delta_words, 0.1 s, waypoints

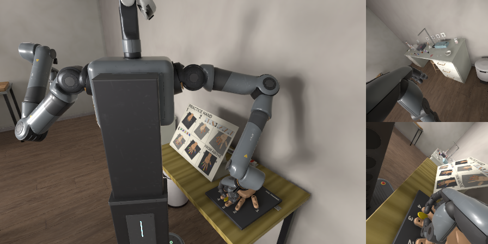R 200 665 656, 6 100 5, -44 -1 90, 3, tips 17 31 108, 25 56 110, 6 45 64, -14 43 57. L -662 275 1028, 0 100 0, 10 0 -99, 96, tips 17 13 122, 29 -106 123, 6 -107 125, -18 -107 121. Base. Camera 716, 0 42 91, 100 0 0

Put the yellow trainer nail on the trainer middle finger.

R right 0 tipaway 0 close 2t503515492i499486491m500500500r500500500 L right 0 B500500501
